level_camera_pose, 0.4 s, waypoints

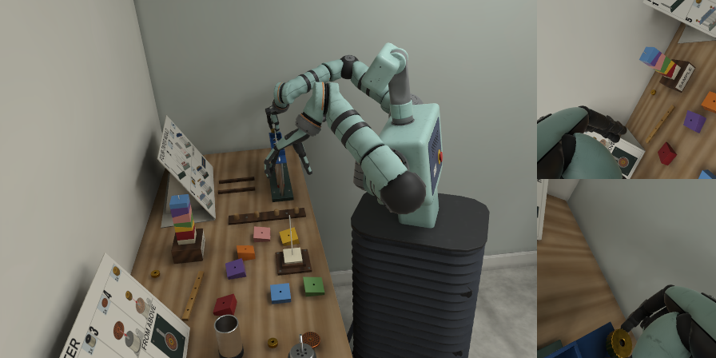R -38 695 1709, 1 100 1, -44 0 90, 20, tips 13 18 104, 12 63 105, 5 38 53. L 6 525 1008, 0 98 -21, 100 -1 -6, 81, tips 13 10 103, 18 -89 104, 3 -90 105. Base. Camera 1748, -4 47 88, 100 9 0
R490674677501600501456500590020t500500500i500500500m500500500 L501631502500598479600499494081t500500500i500500500m500500500 B500500500

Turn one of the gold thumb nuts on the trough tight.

R491674678500600500406500534021t500499500i501499500m500499508 L502631502500598479600499494081
